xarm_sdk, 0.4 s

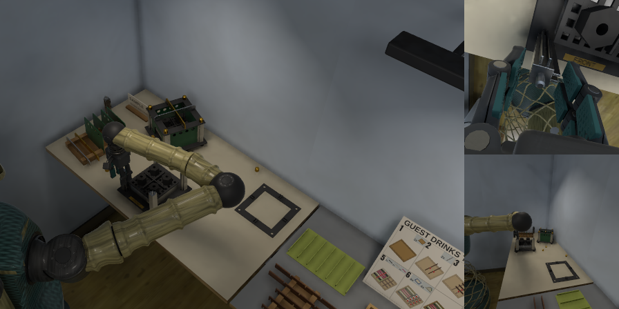R 554 -290 905, 0 -1 -100, -66 -75 0, 47. Base. Camera -675 -595 2332, 69 -7 -72, -2 -100 8
arm.set_servo_cartesian([554.2, -289.7, 904.8, 179.8, -0.2, -41.2])
arm.set_gripper_position(356)
base.move(0.0, 0.0, 0.0)

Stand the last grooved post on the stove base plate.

arm.set_servo_cartesian([554.6, -289.0, 924.3, 179.8, -0.3, -41.2])
arm.set_gripper_position(353)
base.move(0.1, 0.0, 0.0)
